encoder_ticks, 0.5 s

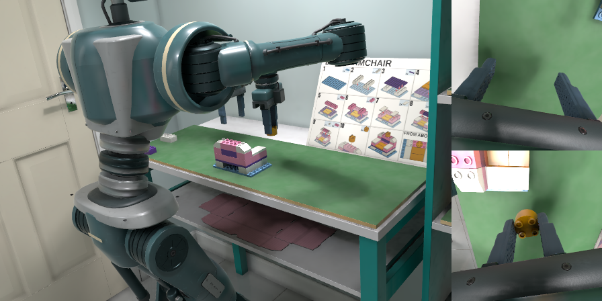R joints 91 33 -99 113 -93 82 -25, 394 -95 136, 0 0 -100, 97 25 0, 30. L joints 94 34 -108 92 -87 75 -33, 494 156 112, 0 0 -100, -100 0 0, 80. Torso joints 410. Base. Camera -535 -880 531, 64 68 -35, 69 -71 -12
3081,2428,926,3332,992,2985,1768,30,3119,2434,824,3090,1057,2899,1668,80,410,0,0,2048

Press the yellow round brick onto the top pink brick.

3074,2257,948,3383,989,3003,2141,0,3113,2435,821,3083,1050,2892,1662,80,410,0,0,2048
